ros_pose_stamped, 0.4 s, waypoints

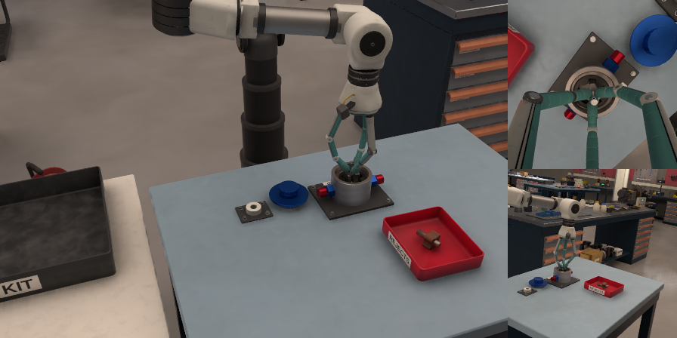R 591 -24 82, 0 -3 -100, -100 -9 1, 7, tips 0 -7 198, 9 6 199, -10 6 199. Camera 1407 -541 730, -78 28 -56, 36 93 -4
pose: {position: {x: 0.5909, y: -0.0244, z: 0.0819}, orientation: {x: 0.738, y: -0.674, z: 0.010, w: 0.013}}
gripper: {position: 0.0065}
thumb: {thumb_x: 0.0000, thumb_y: -0.0072, thumb_z: 0.1983}
index: {index_x: 0.0087, index_y: 0.0055, index_z: 0.1988}
middle: {middle_x: -0.0099, middle_y: 0.0058, middle_z: 0.1985}

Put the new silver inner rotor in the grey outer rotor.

pose: {position: {x: 0.5911, y: -0.0237, z: 0.0669}, orientation: {x: 0.739, y: -0.674, z: 0.011, w: 0.013}}
gripper: {position: 0.0038}
thumb: {thumb_x: 0.0000, thumb_y: 0.0038, thumb_z: 0.1942}
index: {index_x: -0.0101, index_y: -0.0046, index_z: 0.1908}
middle: {middle_x: 0.0089, middle_y: -0.0036, middle_z: 0.1906}
